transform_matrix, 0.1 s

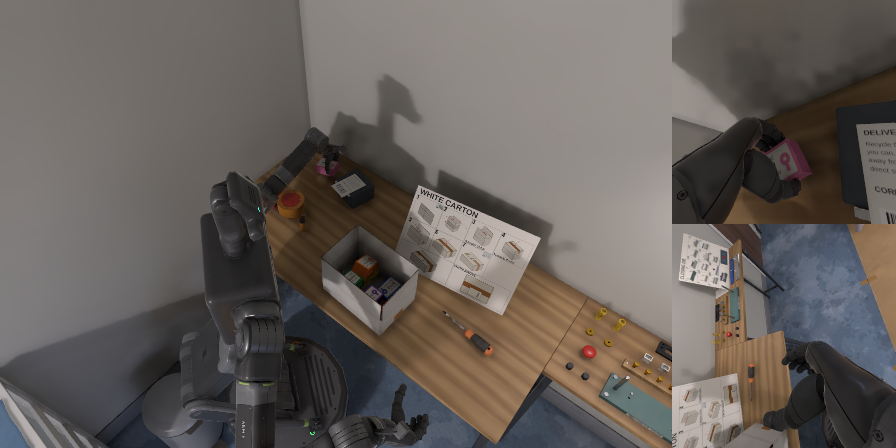R 331 -430 1134, 59 72 -36, 38 -64 -67, 76, tips 15 1 125, 21 92 125, 4 92 125, -12 93 122, -28 93 108. L 368 645 861, -7 -11 -99, -59 -80 14, 50, tips 15 -13 125, 21 -78 126, 4 -79 125, -13 -79 122, -28 -77 110. Base. Camera 113 -756 2273, 11 61 -78, 97 -22 -3
right matrix: 0.717 0.375 0.588 0.331 -0.261 -0.638 0.725 -0.430 0.647 -0.673 -0.359 1.134; gripper: 0.076; thumb: 0.015 0.001 0.125; index: 0.021 0.092 0.125; middle: 0.004 0.092 0.125; ring: -0.012 0.093 0.122; little: -0.028 0.093 0.108
left matrix: 0.806 -0.587 -0.073 0.368 -0.592 -0.798 -0.114 0.645 0.009 0.135 -0.991 0.861; gripper: 0.050; thumb: 0.015 -0.013 0.125; index: 0.021 -0.078 0.126; middle: 0.004 -0.079 0.125; ring: -0.013 -0.079 0.122; little: -0.028 -0.077 0.110
base: 0.000 0.000 0.000

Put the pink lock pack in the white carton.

right matrix: 0.717 0.375 0.587 0.331 -0.262 -0.636 0.726 -0.431 0.646 -0.674 -0.358 1.134; thumb: 0.015 0.002 0.125; little: -0.028 0.095 0.108
left matrix: 0.690 -0.722 -0.050 0.366 -0.722 -0.682 -0.114 0.595 0.049 0.115 -0.992 0.928; gripper: 0.035; thumb: 0.013 -0.031 0.122; index: 0.021 -0.068 0.124; middle: 0.004 -0.074 0.124; ring: -0.012 -0.076 0.122; little: -0.028 -0.076 0.110
